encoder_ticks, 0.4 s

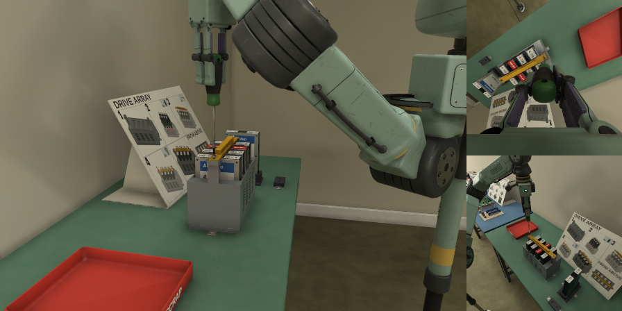R joints -50 120 54 97 52 115 143, 598 -64 338, 1 -2 -100, 48 88 -1, 31. Torso joints 607. Base. Camera 406 682 385, 19 -95 -27, -98 -20 1
1476,3411,2663,3148,2638,3358,3678,31,607,0,0,2048

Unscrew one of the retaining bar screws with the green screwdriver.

1447,3436,2689,3160,2617,3320,3654,1,608,0,0,2048
